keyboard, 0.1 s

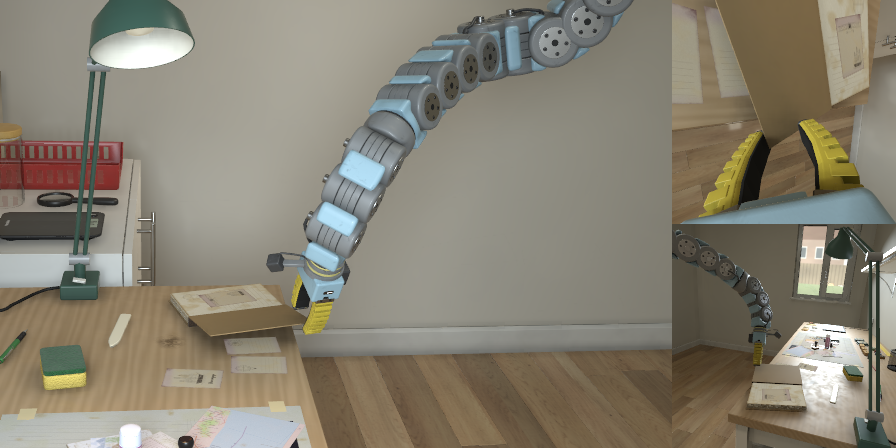R -19 701 1698, -20 88 44, -37 -48 79, 40. Base. Camera 741, 1 30 95, 100 -5 0

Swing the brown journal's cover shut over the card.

> a2 r15 w5 k2 l1 x6
